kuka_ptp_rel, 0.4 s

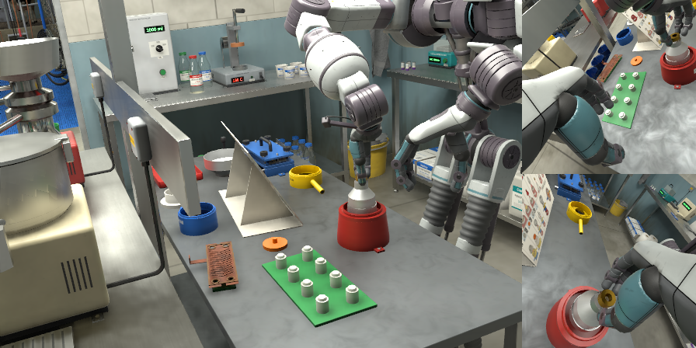R joints 110 -9 -118 81 -59 95 27, 502 181 199, -1 0 -100, -58 -81 1, 34, tips 21 30 153, 34 85 155, 9 85 155. L joints 93 89 -86 100 116 -57 -49, 568 540 304, 1 0 -100, -65 76 -1, 69, tips 21 -13 153, 34 -102 155, 9 -103 155. Torso joints 543. Base. Camera 1266 1348 716, -35 -88 -34, -91 40 -9

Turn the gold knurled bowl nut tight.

R: PTP_REL {A1 5.78, A2 -3.28, A3 -6.82, A4 0.14, A5 7.37, A6 -5.59, A7 -3.96}
R: GRIP(29.0)
R: SET_thumb({thumb_x -0.1, thumb_y 4.1, thumb_z 0.0})
R: SET_index({index_x 0.0, index_y -4.0, index_z 0.0})
R: SET_middle({middle_x 0.0, middle_y -3.9, middle_z 0.0})
L: PTP_REL {A1 0.16, A2 0.04, A3 0.14, A4 0.10, A5 -0.07, A6 -0.09, A7 0.14}
L: GRIP(69.7)
SET_torso({t1 -0.9})
